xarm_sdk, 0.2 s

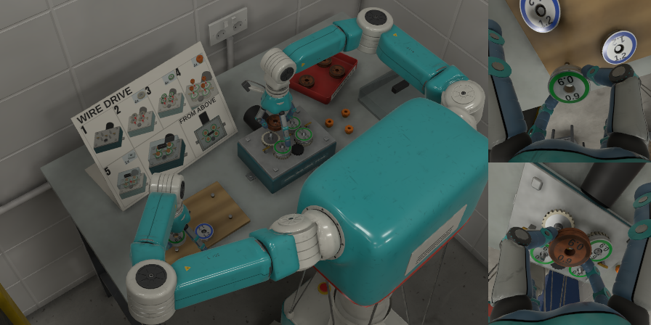R 419 -14 139, 0 1 -100, -34 -94 -1, 43, tips 0 -28 122, 86 0 116, 0 28 122, -85 0 117. L 342 395 84, 1 0 -100, 31 -95 0, 43, tips 0 28 121, 88 0 115, 0 -28 122, -88 0 115. Base. Camera -376 769 1453, 46 -38 -80, -66 -76 -1
right.set_servo_cartesian([418.7, -13.7, 138.8, -179.6, 0.0, -19.8])
right.set_gripper_position(289)
right.move_thumb(0.0, -27.9, 122.5)
right.move_index(86.4, 0.0, 115.8)
right.move_middle(0.0, 28.4, 122.3)
right.move_ring(-85.3, 0.0, 117.2)
left.set_servo_cartesian([342.4, 394.5, 84.1, 179.7, -0.6, 18.0])
left.set_gripper_position(287)
left.move_thumb(0.0, 27.5, 121.5)
left.move_index(88.5, 0.0, 114.6)
left.move_middle(0.0, -28.4, 122.1)
left.move_ring(-87.7, 0.0, 115.5)
base.move(0.0, 0.0, 0.0)

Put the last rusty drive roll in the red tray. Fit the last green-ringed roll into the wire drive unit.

right.set_servo_cartesian([433.2, -63.6, 149.6, -179.7, 0.1, -18.8])
right.set_gripper_position(188)
right.move_thumb(0.0, -0.9, 107.5)
right.move_index(80.5, 0.0, 118.7)
right.move_middle(0.0, -8.6, 99.8)
right.move_ring(-82.0, 0.0, 118.9)
left.set_servo_cartesian([348.5, 360.5, 130.4, 179.7, -0.5, 14.1])
left.set_gripper_position(186)
left.move_thumb(0.0, -6.5, 99.8)
left.move_index(82.4, 0.0, 118.6)
left.move_middle(0.0, 17.9, 85.6)
left.move_ring(-82.6, 0.0, 118.5)
